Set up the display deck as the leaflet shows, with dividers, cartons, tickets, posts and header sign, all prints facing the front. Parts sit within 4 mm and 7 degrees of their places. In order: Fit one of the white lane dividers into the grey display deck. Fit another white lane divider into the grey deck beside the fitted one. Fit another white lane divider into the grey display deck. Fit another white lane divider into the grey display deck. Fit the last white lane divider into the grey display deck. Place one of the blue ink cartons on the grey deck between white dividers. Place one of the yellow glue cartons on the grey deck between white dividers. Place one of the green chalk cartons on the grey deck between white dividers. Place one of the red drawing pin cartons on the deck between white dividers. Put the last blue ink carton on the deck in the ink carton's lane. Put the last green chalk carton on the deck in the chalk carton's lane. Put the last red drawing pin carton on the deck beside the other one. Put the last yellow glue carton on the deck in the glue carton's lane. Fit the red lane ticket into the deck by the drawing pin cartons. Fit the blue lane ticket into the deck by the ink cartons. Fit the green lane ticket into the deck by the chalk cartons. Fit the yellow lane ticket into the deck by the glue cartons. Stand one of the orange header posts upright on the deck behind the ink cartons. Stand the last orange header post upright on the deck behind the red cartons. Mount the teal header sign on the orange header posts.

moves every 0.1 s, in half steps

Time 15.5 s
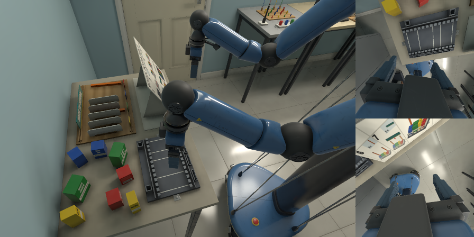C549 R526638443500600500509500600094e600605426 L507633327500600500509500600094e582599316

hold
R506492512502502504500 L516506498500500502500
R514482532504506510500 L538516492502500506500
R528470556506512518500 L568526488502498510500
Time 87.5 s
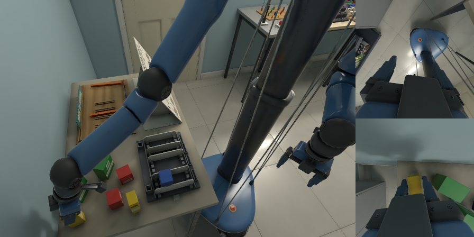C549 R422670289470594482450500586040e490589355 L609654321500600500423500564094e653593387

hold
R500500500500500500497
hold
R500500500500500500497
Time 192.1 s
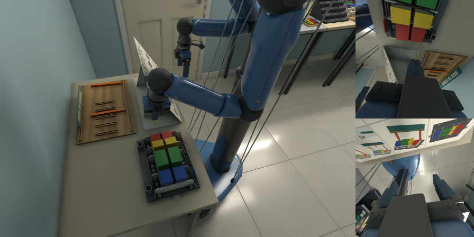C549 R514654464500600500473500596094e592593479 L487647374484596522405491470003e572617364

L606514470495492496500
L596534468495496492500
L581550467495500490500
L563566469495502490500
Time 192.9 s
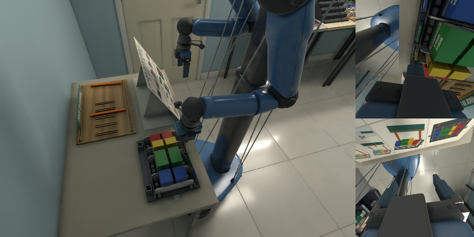C549 R514654464500600500473500596094e592593479 L516670363494598517404500471003e597610373

L503540499
L500520500
L500506500
hold
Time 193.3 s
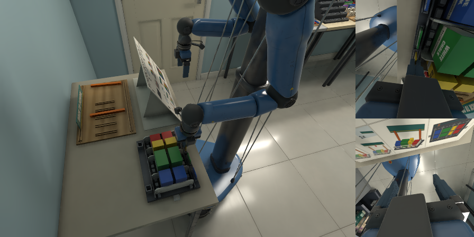C549 R514654464500600500473500596094e592593479 L516676363495598517404500471003e597610373

hold
hold
L499508502
L501518503
L501520503
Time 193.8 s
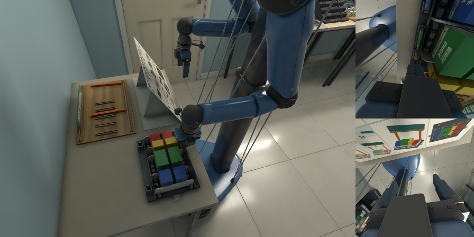C549 R514654464500600500473500596094e592593479 L516678363495598517404500471003e597610372

L501518503
L500510500
L500504500501500498500
hold
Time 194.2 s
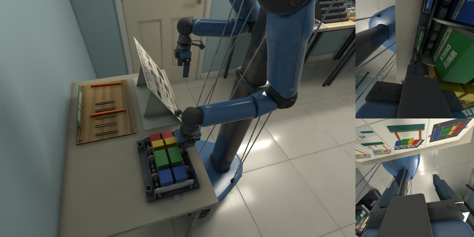C549 R514654464500600500473500596094e592593479 L517680363495598517404500471003e596610372

hold
L500502500500500500517
hold
hold
hold
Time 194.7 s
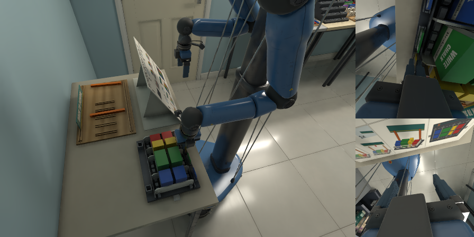C549 R514654464500600500473500596094e592593479 L517680363495598517404500471015e596610372

hold
L500500500
L500496500
L500482500
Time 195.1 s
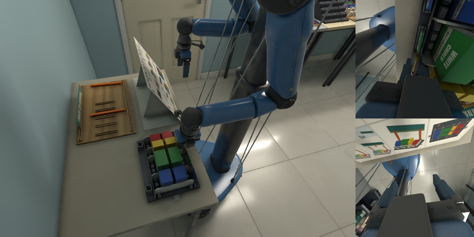C549 R514654464500600500473500596094e592593479 L516680363495598517404500471020e596610372

L500468500500502500500
L500462500499512502500
L503462499496524505500
L507468498495540507500
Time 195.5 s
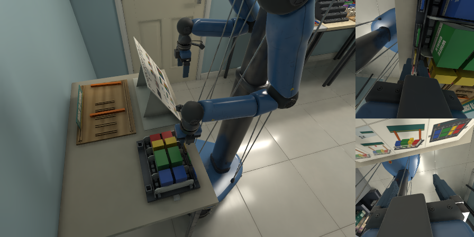C549 R514654464500600500473500596094e592593479 L517672363495599516402498480020e597609372

L511476498495554509500
L519480496495560509500
L526480493493564506540
L538476491492570505540
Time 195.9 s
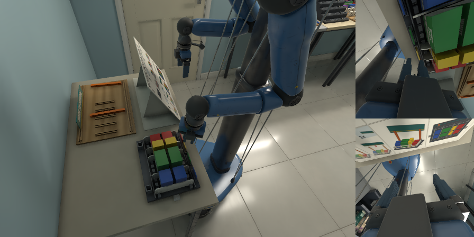C549 R514654464500600500473500596094e592593479 L521667362496599513403492525020e601607374

L547472488490574505540
L554466487490578505540
L561464485489580502540
L561464485487576499540
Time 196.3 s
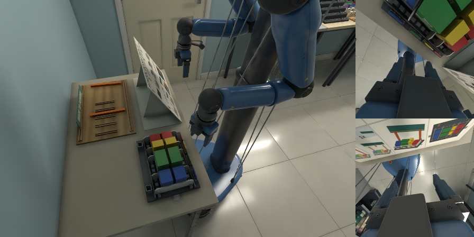C549 R514654464500600500473500596094e592593479 L533660359499600507434494575063e610601379

L554466487489570500530
L542474490492554499500
L528484494494536500500
L514492497496520500500
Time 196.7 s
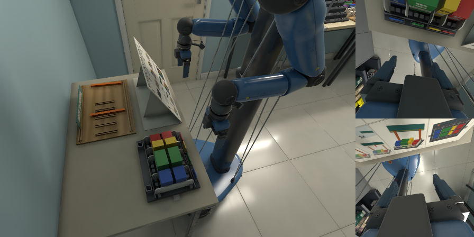C549 R514654464500600500473500596094e592593479 L542654357500600501471499596093e617594385

hold
hold
hold
B499502504
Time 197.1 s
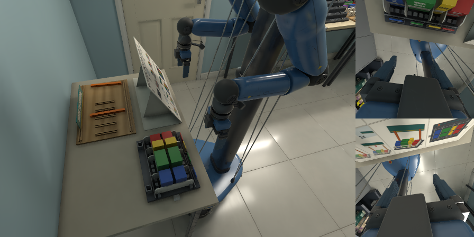C549 R514654464500600500473500596094e592593479 L543654357500600500474500596093e618593384

B497506517
B493512535
B489518550
L505500494 B487522559
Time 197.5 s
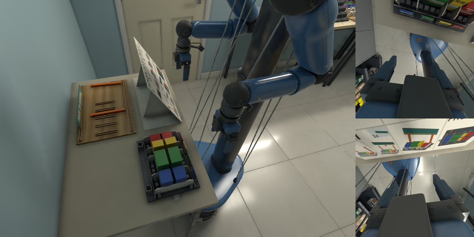C549 R513654456500600500464501593094e591593477 L552654352500600499464501593093e626594386

B487522561
B488520557
B490517548
B493511533
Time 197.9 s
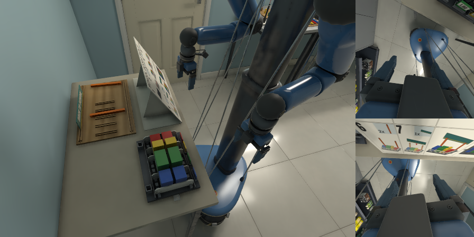C549 R517654438500600500448500586094e588593474 L574654343500600500448500586093e638594390

B497505516
B500502509
B503504517
B505510532
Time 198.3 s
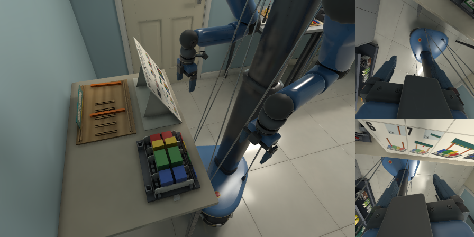C549 R516654434500600500444500583094e586593473 L578654342500600499444500583093e641594392

B506515545
B506519556
B507522564
B507523569
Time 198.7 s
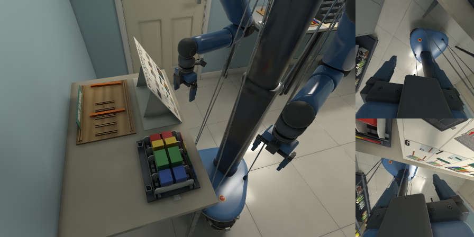C549 R515654415500600500431500572094e578593465 L592654334500600500431500573093e645594394

B507523570
B507521568
B507519563
B506517555
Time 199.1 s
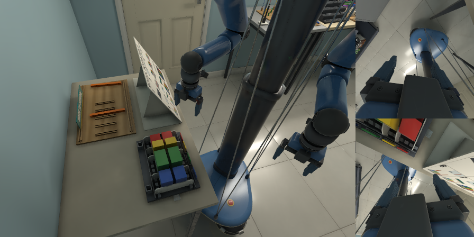C549 R519654392500600500417500556094e569593454 L610654329500600500417500556093e649594399

B505514545
B504510532
B503506518
hold
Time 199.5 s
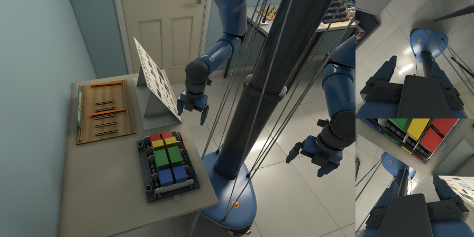C549 R523654380500600500412500547094e566593448 L620654328500600500412500547093e651594401

hold
hold
hold
hold
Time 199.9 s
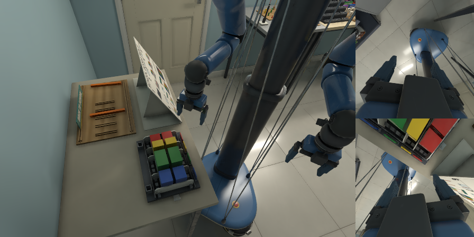C549 R522654381500600500412500547094e566593448 L619654328500600500412500548093e651594401

hold
R477494486502504506460
R446488475505508513460
R416482466508514518460
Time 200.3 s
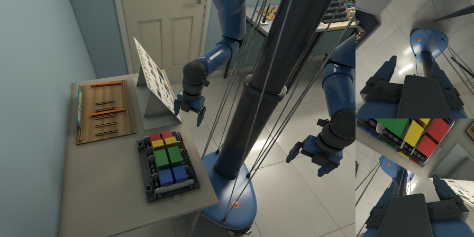C549 R517653378495600502413495550094e564598443 L620654328500600500412500548093e651594401

R396476459509516520500
R386474461509518522460
R383474469510520524461
R382474483507520523500
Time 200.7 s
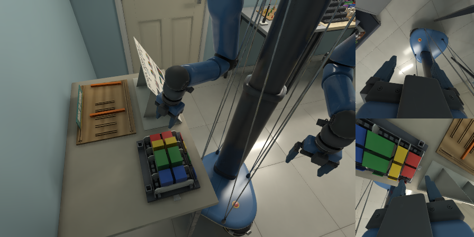C549 R492647370480597510423478560054e555611422 L619654328500600500412500548093e651594401

R383474500506520519500
R390476523504520514500
R398480541502520510500
R406484561500520504500
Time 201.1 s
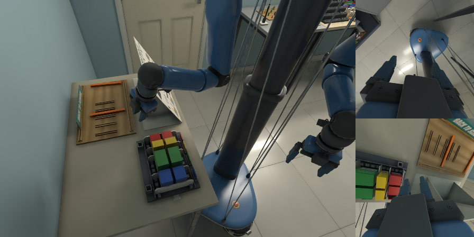C549 R467642374472595516437469571028e546616405 L619654328500600500412500548093e651594401

R415488577498518501500
R426494588497516499500
R435496593496516495500
R440498599495516493500
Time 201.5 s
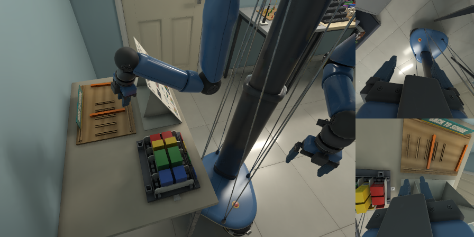C549 R450640392476596517446472579028e535618396 L619654328500600500412500548093e651594401

R444502604497516493500
R449508606497514493500
R452512607494514492500
R457514609493516490500
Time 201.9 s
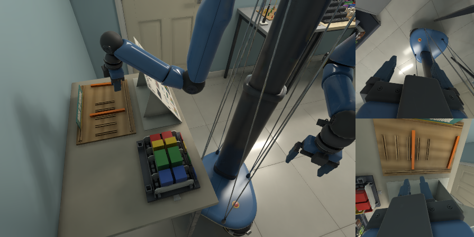C549 R438641416484597516454479586028e519617397 L619654328500600500412500548093e651594401

R460518610492516492500
R463524609492514492500
R465528608492516492500
R466536605491516493500
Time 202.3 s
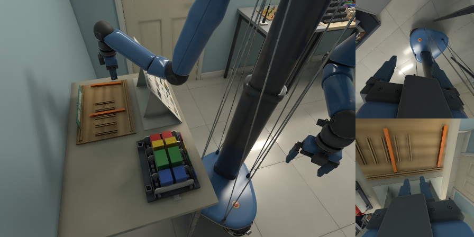C549 R429646440493599511464487592028e504613406 L619654328500600500412500548093e651594401

R470544604491516493500
R474554598491514495500
R478562592492514497500
R483572577492512497500
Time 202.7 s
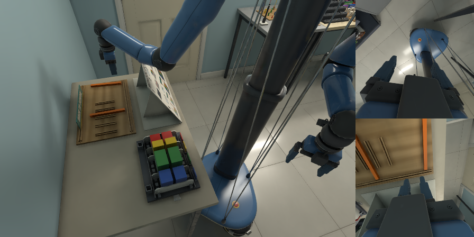C549 R423657462498600504474496597028e492606419 L619654328500600500412500548093e651594401

R486578560492510497500
R491582541496508500500
R495580524498504501500
R499564507
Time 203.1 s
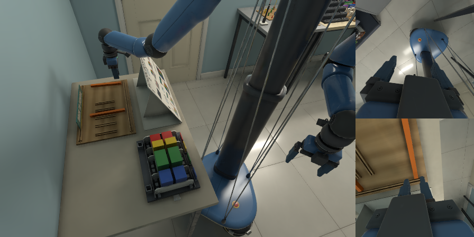C549 R420674473500600500480500598028e484598428 L619654328500600500412500548093e651594401

R502544499
R501526497
hold
hold
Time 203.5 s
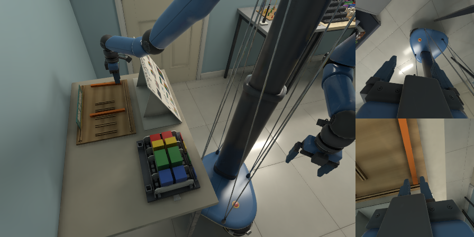C549 R420680473500600500480500598028e483596430 L619654328500600500412500548093e651594401

hold
hold
R499514498500502500500
R499526498
R500526500
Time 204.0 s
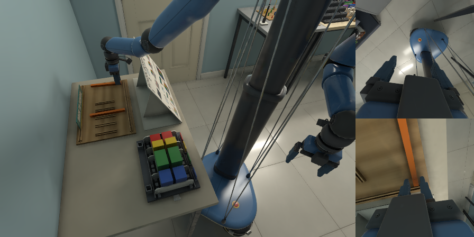C549 R420683473500600500481500598028e481594430 L619654328500600500412500548093e651594401

R500520500500500500472
R500510500
R500504500
hold
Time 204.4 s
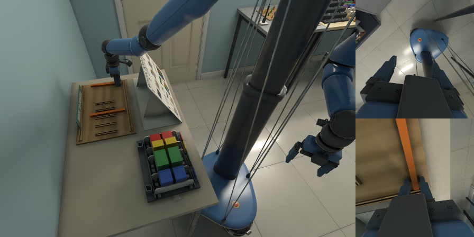C549 R420686473500600500481500598028e479592432 L619654328500600500412500548093e651594401

hold
hold
hold
hold
hold
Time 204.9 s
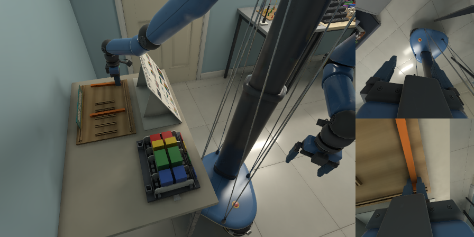C549 R420686473500600500481500598013e479592432 L619654328500600500412500548093e651594401

R498482496
R497460493499496498500
R492438475499486498500
R485422459500476500500
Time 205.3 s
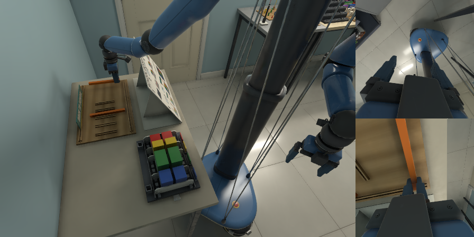C549 R419678470500600500476500597013e483597428 L619654328500600500412500548093e651594401

R480414441501466502500
R478410431501460502500
R478412422502454504500
R482418416502452506500
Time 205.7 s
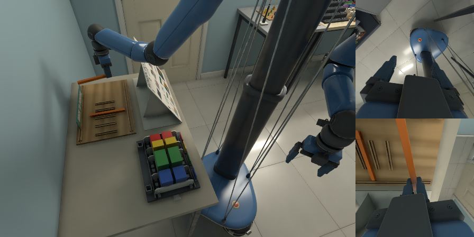C549 R415659456498600501449498586013e487603419 L619654328500600500412500548093e652594401

R486424410503448507500
R491428406505446511500
R496434402507446517500
R502440397510444519500
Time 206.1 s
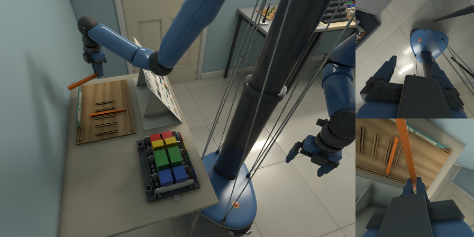C549 R413643436488599503420488559013e492608409 L619654328500600500412500548093e652594401

R510450394514442522500
R517460391517444525500
R521468391521446528500
R527474393525446529500
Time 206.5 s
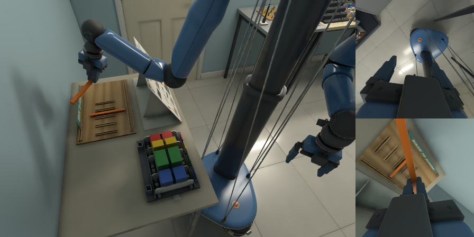C549 R416633412467594507408466518013e506614399 L619654328500600500412500548093e652594401

R534480395528448530500
R536486396528450530500
R540490399528452531500
R543492401530454531500
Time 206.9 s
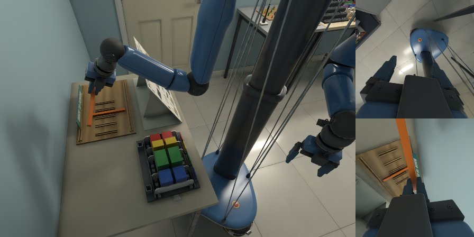C549 R424629388443581510420447473013e528618395 L619654328500600500412500548093e652594401

R546496404532458530500
R547498406532460530500
R549500410532462530500
R550504414531466528500
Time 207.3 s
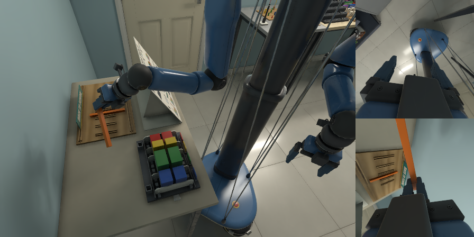C549 R435628367423563508447443437013e545617404 L619654328500600500412500548093e652594401

R553506415533466527500
R555506414533466527500
R557506415531468528500
R562508415532468530500
